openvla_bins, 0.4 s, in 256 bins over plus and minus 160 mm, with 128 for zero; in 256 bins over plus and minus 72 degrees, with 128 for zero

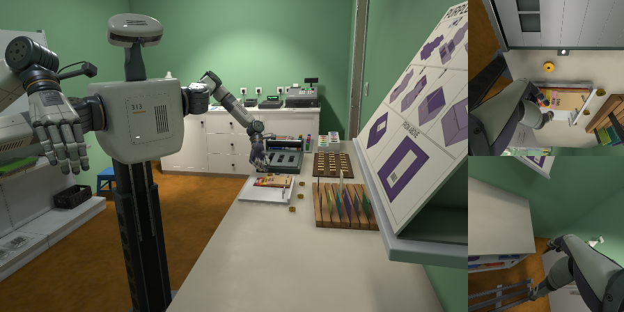R -322 6 626, 5 95 29, 64 20 -74, 96, tips 15 -12 123, 21 106 124, 4 106 125, -13 107 122, -28 104 102. L 155 51 1454, 32 47 -82, 26 -88 -40, 4, tips 15 -33 124, 15 -61 125, 7 -43 74, -10 -40 65, -21 -39 60. Base. Camera 559, -5 -95 -29

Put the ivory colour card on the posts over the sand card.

128 128 128 128 128 128 255 128 128 128 128 128 128 128 128 128 128 128 128 128 128 128 162 90 101 140 157 109 12 128 128 128 128 128 128 128 128 128 128 128 129 128 128 128 128 128 128
